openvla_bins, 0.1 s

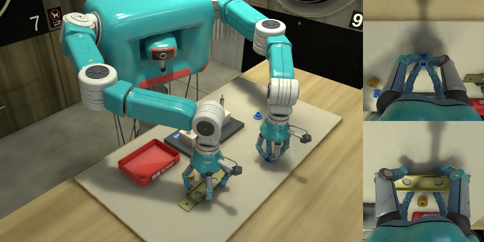R 66 170 913, 2 81 58, -100 5 -4, 70, tips 0 -42 123, 41 0 123, 0 41 123, -41 0 124. L 261 99 1000, 1 81 58, 4 58 -81, 13, tips 0 12 123, 13 0 123, 0 -14 123, -14 0 123. Base. Camera 1477, -1 -81 -58

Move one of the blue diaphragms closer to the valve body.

128 125 125 128 128 128 143 128 128 128 128 128 128 128 128 128 128 128 128 128 127 127 128 128 128 0 128 127 128 127 128 127 128 129 128 130 128 127 128 128 128
